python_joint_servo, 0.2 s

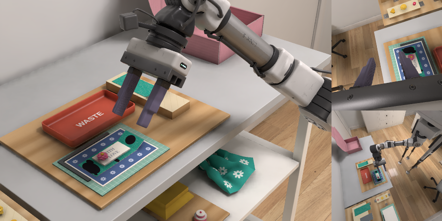R joints 44 71 -49 98 -83 97 -25, 770 76 137, 11 65 -75, 97 -23 -5, 50. Torso joints 493. Camera 354 683 617, 42 -73 -54, -86 -50 0
arm.servo_j([0.763, 1.240, -0.857, 1.703, -1.449, 1.689, -0.436])
arm.gripper.move(0.050)
torso.move(0.493)

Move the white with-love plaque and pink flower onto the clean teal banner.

arm.servo_j([0.762, 1.244, -0.881, 1.565, -1.482, 1.699, -0.626])
